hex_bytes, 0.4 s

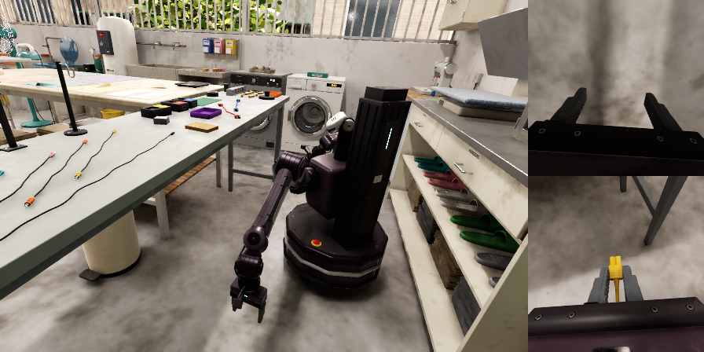R 246 675 1543, -55 76 34, 53 0 85, 19. L -10 786 591, 0 100 1, -91 -1 41, 84. Camera 1051, 2 43 90, 100 -6 0

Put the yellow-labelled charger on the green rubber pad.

8EA76969FB3F802421FFF8008008008008008003D0
